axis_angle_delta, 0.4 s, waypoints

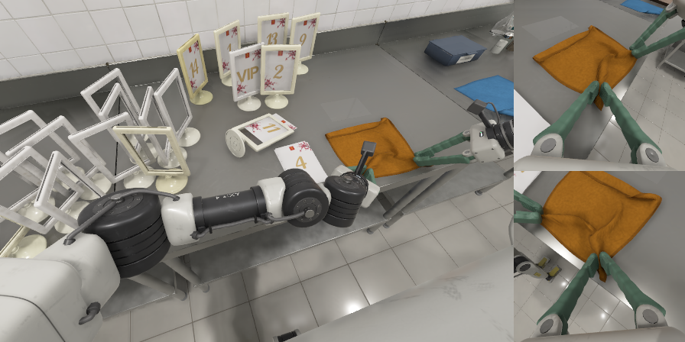R 439 -594 19, 42 39 -82, 68 -73 0, 3. L 447 -412 20, 42 -74 -52, -87 -50 0, 3. Camera 204 -22 515, 56 -18 -81, -31 -95 0

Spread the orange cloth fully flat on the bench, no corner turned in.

right position: 1.5 0.4 4.0; rotation: -0.43 0.75 -0.51 0.3; gripper: 0.6
left position: 1.7 0.4 4.0; rotation: 0.97 -0.18 -0.15 0.3; gripper: 0.5
